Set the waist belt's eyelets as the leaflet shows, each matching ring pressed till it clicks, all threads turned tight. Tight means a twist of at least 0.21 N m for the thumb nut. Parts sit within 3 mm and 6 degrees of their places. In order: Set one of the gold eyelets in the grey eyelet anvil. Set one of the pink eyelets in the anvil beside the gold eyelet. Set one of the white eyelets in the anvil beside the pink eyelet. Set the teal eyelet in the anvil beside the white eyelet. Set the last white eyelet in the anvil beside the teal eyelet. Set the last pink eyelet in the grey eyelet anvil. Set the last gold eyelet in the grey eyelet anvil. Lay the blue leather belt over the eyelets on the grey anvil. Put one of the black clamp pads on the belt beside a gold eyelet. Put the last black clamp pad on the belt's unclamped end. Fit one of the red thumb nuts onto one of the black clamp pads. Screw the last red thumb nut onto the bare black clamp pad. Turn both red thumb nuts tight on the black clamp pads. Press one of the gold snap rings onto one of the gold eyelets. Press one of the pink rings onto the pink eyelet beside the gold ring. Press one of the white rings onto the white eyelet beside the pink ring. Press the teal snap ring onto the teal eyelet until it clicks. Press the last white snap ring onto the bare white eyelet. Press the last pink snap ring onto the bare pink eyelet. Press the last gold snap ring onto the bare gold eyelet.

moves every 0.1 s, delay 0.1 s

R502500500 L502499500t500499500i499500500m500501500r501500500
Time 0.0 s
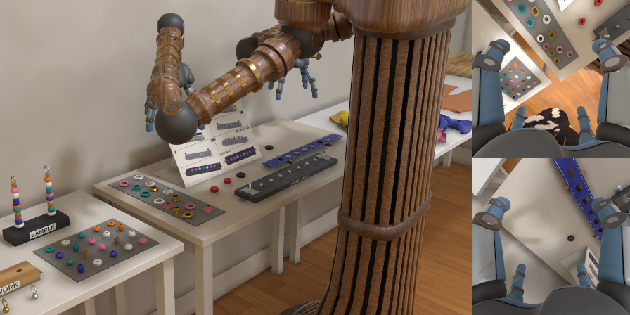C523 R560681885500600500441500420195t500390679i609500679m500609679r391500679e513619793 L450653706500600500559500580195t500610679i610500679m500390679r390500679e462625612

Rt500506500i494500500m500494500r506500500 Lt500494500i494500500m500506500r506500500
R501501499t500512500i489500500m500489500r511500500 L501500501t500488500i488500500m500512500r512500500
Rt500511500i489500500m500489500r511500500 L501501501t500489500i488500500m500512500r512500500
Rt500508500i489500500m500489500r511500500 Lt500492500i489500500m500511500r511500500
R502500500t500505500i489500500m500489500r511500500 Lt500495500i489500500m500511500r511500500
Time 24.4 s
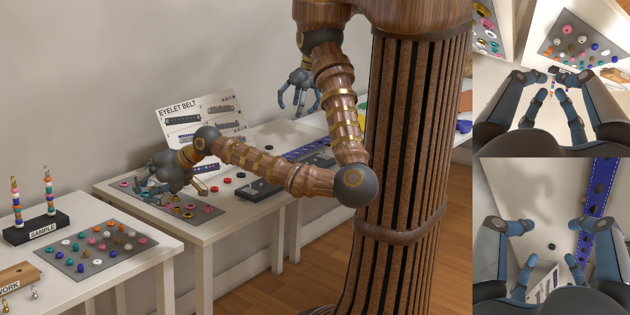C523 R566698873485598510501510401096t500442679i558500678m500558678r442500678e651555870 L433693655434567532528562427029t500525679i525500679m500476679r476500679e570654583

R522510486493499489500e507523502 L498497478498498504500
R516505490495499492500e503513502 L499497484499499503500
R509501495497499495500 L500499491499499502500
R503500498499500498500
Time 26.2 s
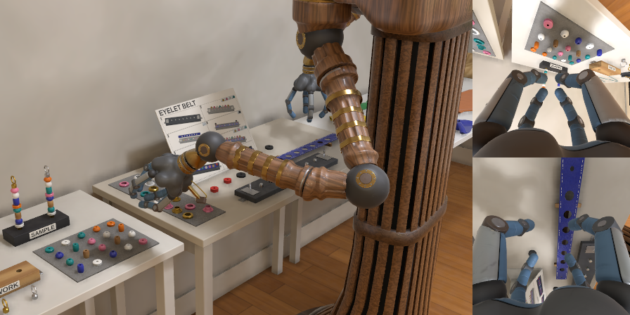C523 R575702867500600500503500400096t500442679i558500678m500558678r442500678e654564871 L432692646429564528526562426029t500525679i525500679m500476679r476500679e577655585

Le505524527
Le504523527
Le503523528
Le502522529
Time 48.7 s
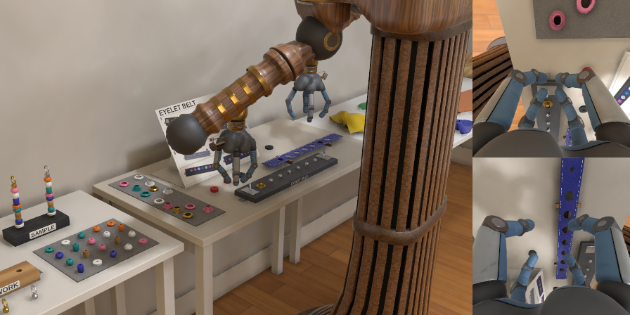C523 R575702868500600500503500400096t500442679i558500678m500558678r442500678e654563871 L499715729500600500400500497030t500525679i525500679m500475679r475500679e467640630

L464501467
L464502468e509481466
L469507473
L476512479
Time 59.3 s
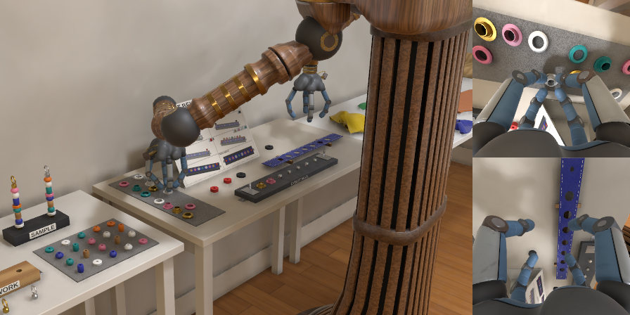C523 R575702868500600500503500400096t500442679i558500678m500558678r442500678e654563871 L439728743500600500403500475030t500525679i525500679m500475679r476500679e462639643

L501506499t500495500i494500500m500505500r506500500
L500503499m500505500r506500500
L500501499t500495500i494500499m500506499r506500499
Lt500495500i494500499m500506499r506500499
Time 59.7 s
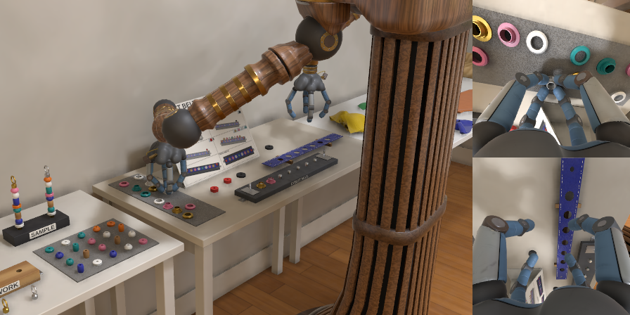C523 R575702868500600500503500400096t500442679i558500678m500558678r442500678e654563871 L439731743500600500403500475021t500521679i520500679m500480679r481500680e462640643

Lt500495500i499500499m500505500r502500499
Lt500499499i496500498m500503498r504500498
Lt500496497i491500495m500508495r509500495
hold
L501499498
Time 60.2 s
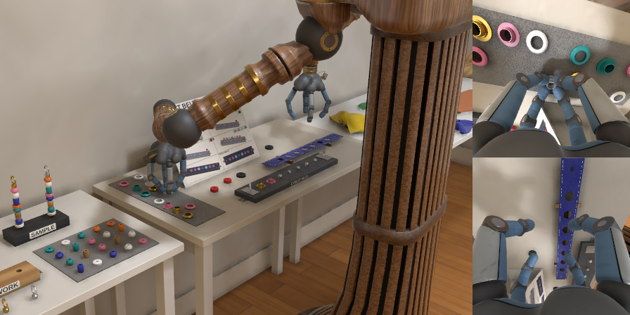C523 R575702868500600500503500400096t500442679i558500678m500558678r442500678e654563871 L439731743500600500403500475018t500519679i519500679m500481679r482500679e462640643

L501492498
L501484498
L504475497
L511471495e494487494
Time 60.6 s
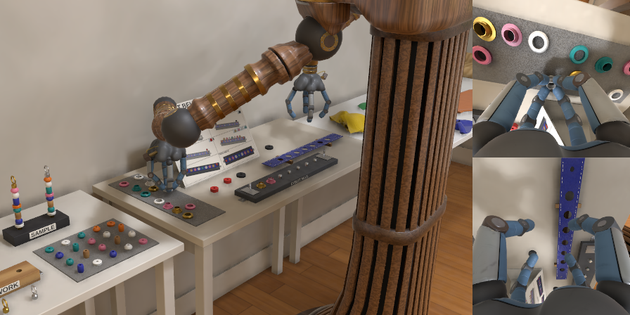C523 R575702868500600500503500400096t500442679i558500678m500558678r442500678e654563871 L439728743500600500403500475017t500518679i519500679m500481679r482500679e462639642

L525475489500501500500
L538483483
L546492481
L550498483
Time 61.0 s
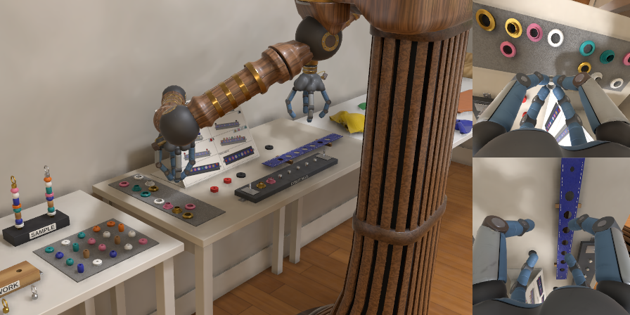C523 R575702868500600500503500400096t500442679i558500678m500558678r442500678e654563871 L450717739499600500403499476017t500518679i519500679m500481679r482500679e462636635

L552500490500502499500
L553500499500505499500
L553501508499506499500
L551500516499506499500
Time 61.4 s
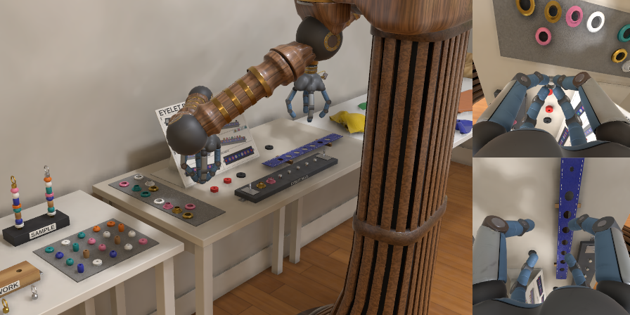C523 R575702868500600500503500400096t500442679i558500678m500558678r442500678e654563871 L469716734499600501402500478017t500518679i519500679m500481679r482500679e467640630

L549500521500506499500
L549500523500506500500
L548500524500506500500
L548499525500506499500
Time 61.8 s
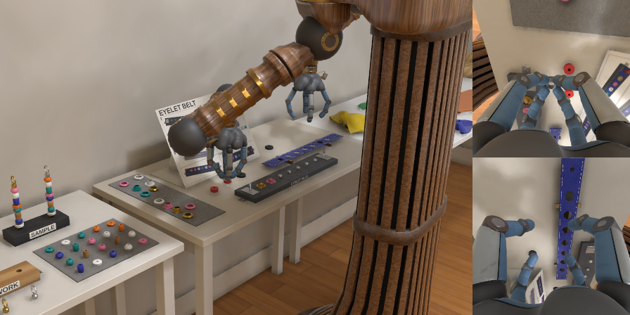C523 R575702868500600500503500400096t500442679i558500678m500558678r442500678e654563871 L492716742500600500401500487017t500518679i519500679m500481679r482500679e466646643

L547499524500505499500
L547500524500504499500
L547500523
L545500523501500500500
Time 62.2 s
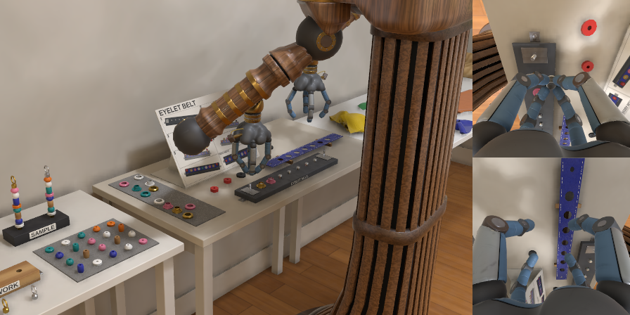C523 R575702868500600500503500400096t500442679i558500678m500558678r442500678e654563871 L516716755500600499400500497017t500518679i519500679m500481679r482500679e468653663

L542501522e510509543
L538502519e504499542
L530505515e506500532
L522508510
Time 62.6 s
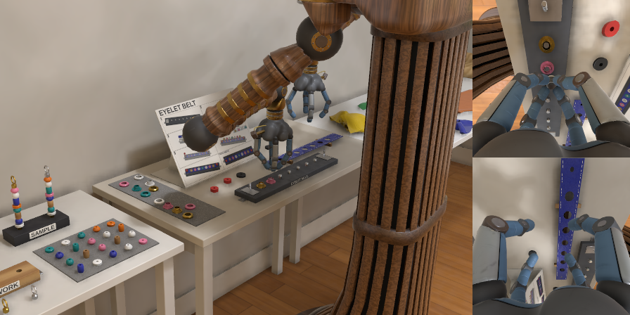C523 R575702868500600500503500400096t500442679i558500678m500558678r442500678e654563871 L533717764500600500400500497017t500518679i519500679m500481679r482500679e473657682

L512510504
L503509500
L500505499
hold
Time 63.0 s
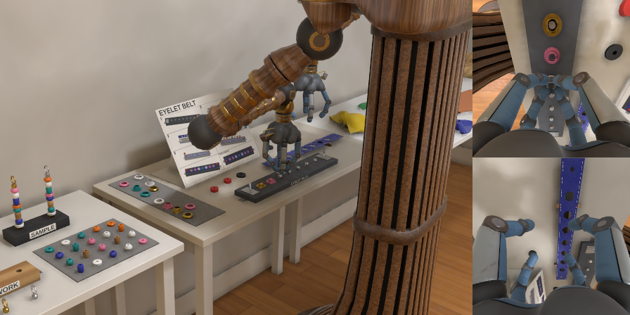C523 R575702868500600500503500400096t500442679i558500678m500558678r442500678e654563871 L541721768500600500400500496017t500518679i519500679m500481679r482500679e476659687

hold
hold
hold
hold
hold
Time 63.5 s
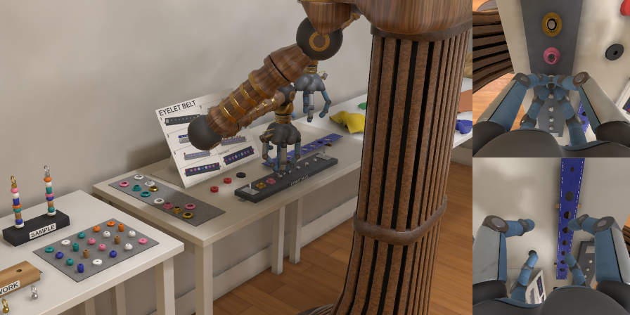C523 R575702868500600500503500400096t500442679i558500678m500558678r442500678e654563871 L541722768500600500400500497017t500518679i519500679m500481679r482500679e476659687

L500500498
L500501498
L500504499
L500506499
L500507499
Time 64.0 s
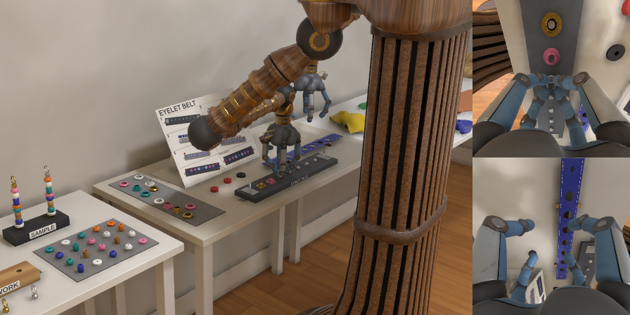C523 R575702868500600500503500400096t500442679i558500678m500558678r442500678e654563871 L541723768500600500400500497017t500518679i519500679m500481679r482500679e476659687

L501506498
L501505498
L500505499
L500504499
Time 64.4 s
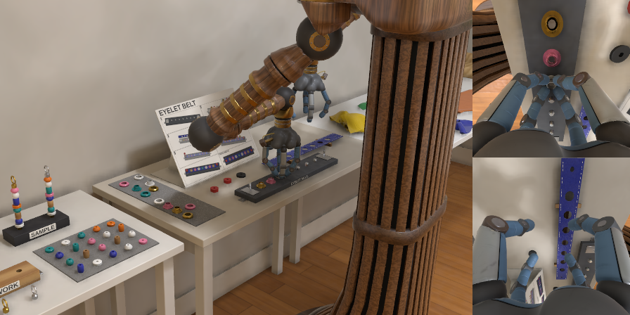C523 R575702868500600500503500400096t500442679i558500678m500558678r442500678e654563871 L541726768500600500400500497017t500518679i519500679m500482679r482500679e476660686

L500502499
hold
hold
hold
L500499499t500498498i495500497m500504497r505499497
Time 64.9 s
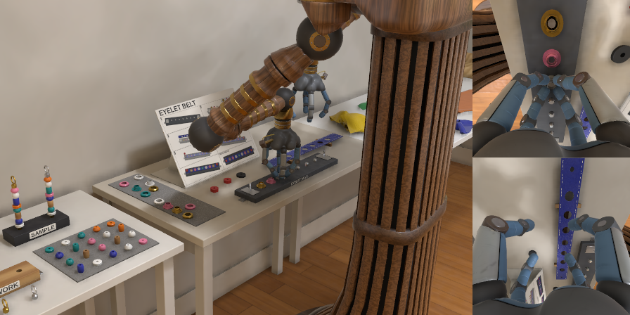C523 R575702868500600500503500400096t500442679i558500678m500558678r442500678e654563871 L541727768500600500400500497017t500519679i519500679m500482679r482501679e477660686

Lt500503500i501500499m500498499r498500499
L500497498t500506500i505500499m500494500r494500499
L498485497i506500500m500493501r493500500
L493473496
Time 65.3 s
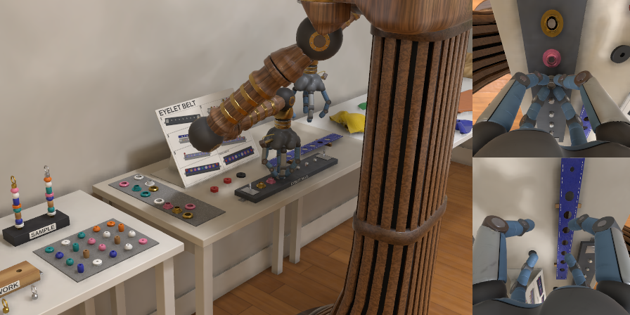C523 R575702868500600500503500400096t500442679i558500678m500558678r442500678e654563871 L541726768500600500400500497022t500522678i520500678m500480678r480500678e477660686

L478474491
L462481485
L453489482
L451495481
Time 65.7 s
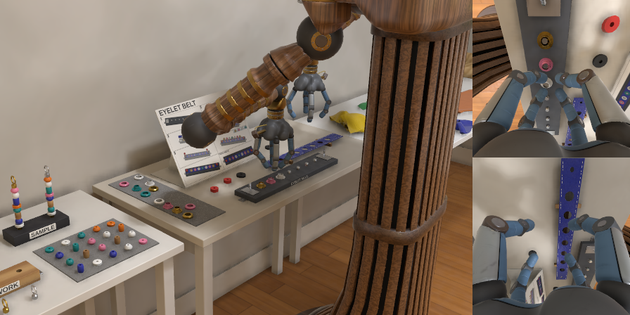C523 R575702868500600500503500400096t500442679i558500678m500558678r442500678e654563871 L531716765500600501400500497030t500525679i525500679m500475679r475500679e470654680

L452498481
L452499481
L452500482
L451500481
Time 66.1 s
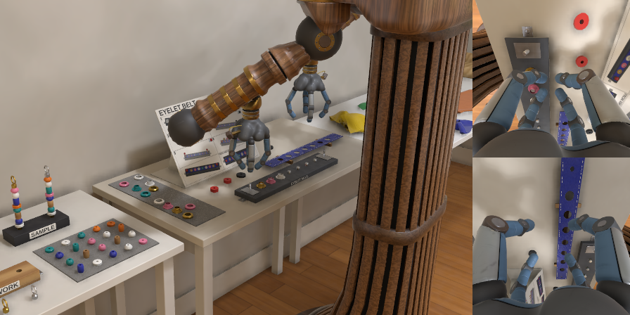C523 R575702868500600500503500400096t500442679i558500678m500558678r442500678e654563871 L509715757501600501400501497030t500525679i525500679m500475679r475500679e463646663

L451499481
L451499481500500501500
L451500481
L452500482
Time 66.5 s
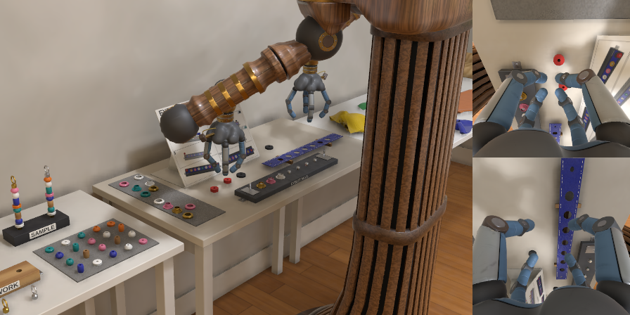C523 R575702868500600500503500400096t500442679i558500678m500558678r442500678e654563871 L487715749500600500400500497030t500525679i525500679m500475679r475500679e460638648

L452499482
L452499482
L450499484
L450499487
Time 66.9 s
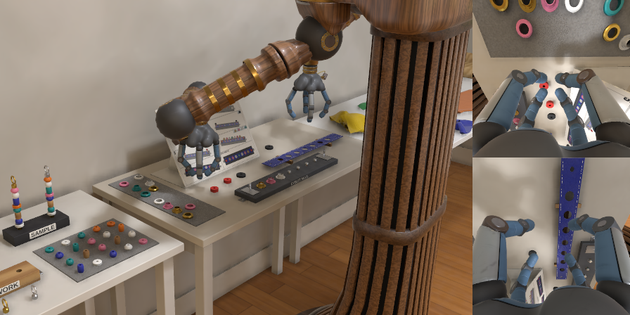C523 R575702868500600500503500400096t500442679i558500678m500558678r442500678e654563871 L465715742500600500400500497030t500525679i525500679m500475679r475500679e459631638

L449499492
L449499498
L450499504
L451499510
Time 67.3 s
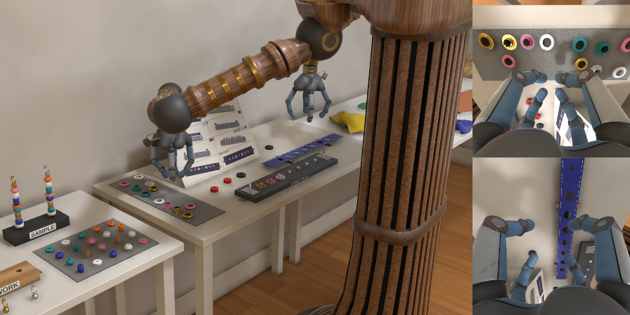C523 R575702868500600500503500400096t500442679i558500678m500558678r442500678e654563871 L442715738501600500400501497030t500525679i525500679m500475679r475500679e457627636

L452500515
L454502517
L459506516
L467510513
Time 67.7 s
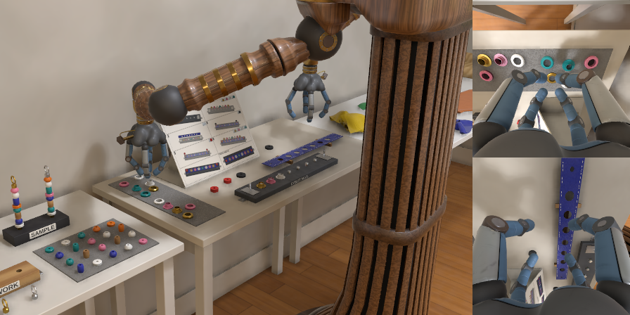C523 R575702868500600500503500400096t500442679i558500678m500558678r442500678e654563871 L423715744501600500400501497030t500525679i525500679m500475679r475500679e453624648

L482514507
L495515502e500504512
L501510500
hold
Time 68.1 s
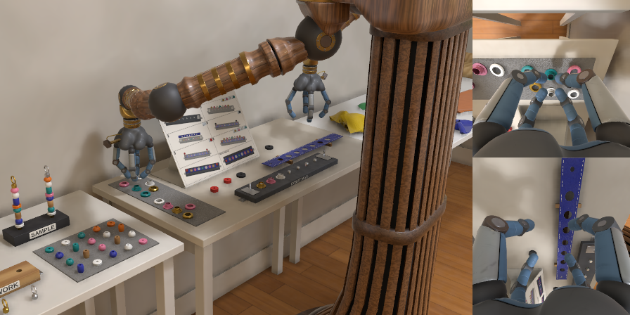C523 R575702868500600500503500400096t500442679i558500678m500558678r442500678e654563871 L410721749501600500400501497030t500525679i525500679m500475679r475500679e452625656

hold
hold
hold
L501505498
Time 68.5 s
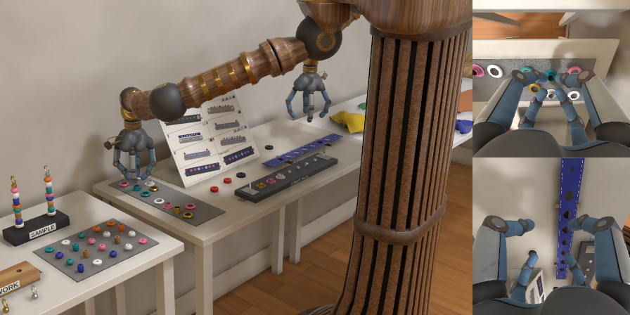C523 R575702868500600500503500400096t500442679i558500678m500558678r442500678e654563871 L411722749500600500400500497030t500525679i525500679m500475679r475500679e453626656

L502510498
L502513498
L501514499
L501513499
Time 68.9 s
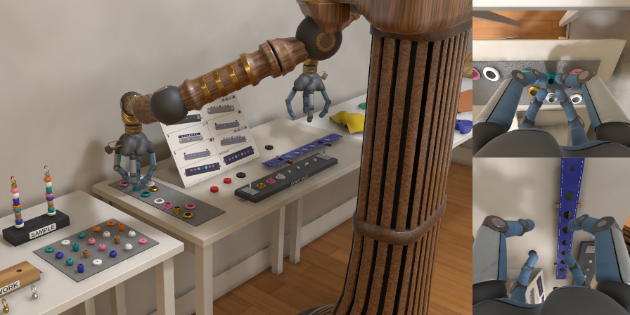C523 R575702868500600500503500400096t500442679i558500678m500558678r442500678e654563871 L411727749500600500400500497030t500525679i525500679m500475679r475500679e453628656

L501509499t500498500i497500500m500503500r503500500
L500505499t500495500i495500500m500505500r505500500
L500503499i495500500m500505500r505500500
Lt500495500i494500500m500505500r506500500
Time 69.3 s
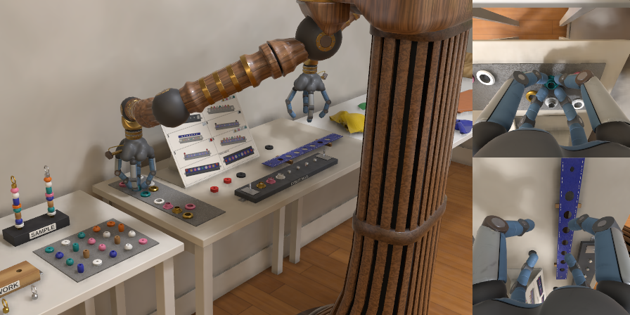C523 R575702868500600500503500400096t500442679i558500678m500558678r442500678e654563871 L411731749500600500400500497024t500522679i522500679m500478679r478500679e454630658

L501500499t500496500i494500500m500505500r506500500
Lt500495500i493500499m500506499r506500499
Lt500501500i493500499m500501499r502500499
Lt500497498i494500496m500505497r507500496
Lt500494496i491500494m500509495r511500494
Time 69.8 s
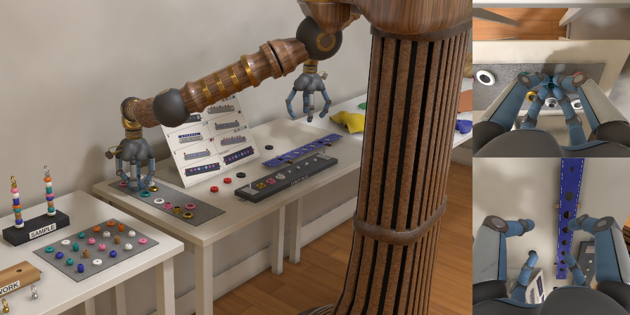C523 R575702868500600500503500400096t500442679i558500678m500558678r442500678e654563871 L411730748500600500400500497018t500519680i518500681m500481680r480500680e454630658

L501500499
L501493499
L501484499r510500495
L505475497
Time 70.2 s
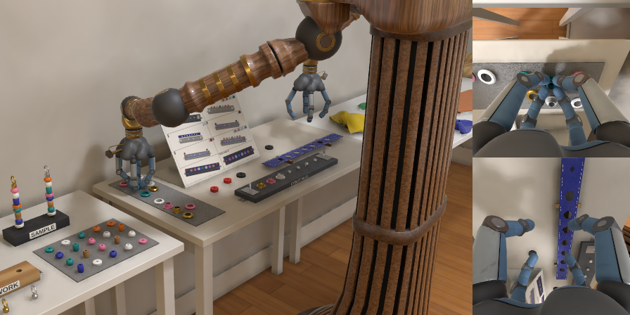C523 R575702868500600500503500400096t500442679i558500678m500558678r442500678e654563871 L411729749500600500400500497016t500518678i519501680m500482679r481500680e454630657

L512471495e495487490
L526476491e498490484
L540483487e503498478
L548491485e506504476
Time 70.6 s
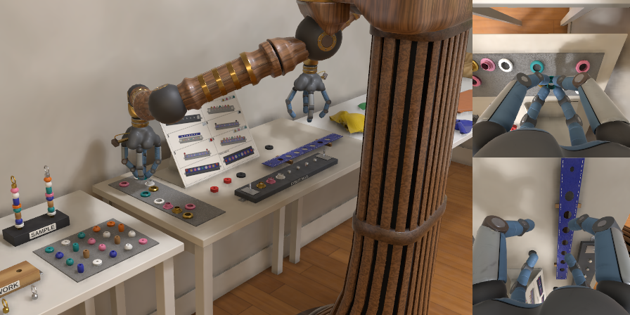C523 R575702868500600500503500400096t500442679i558500678m500558678r442500678e655563871 L419718746499600500400499497016t500518678i519501680m500482679r481500680e453625650

L551497485e508508479
L553500489e508508484
L554500494
L554500499
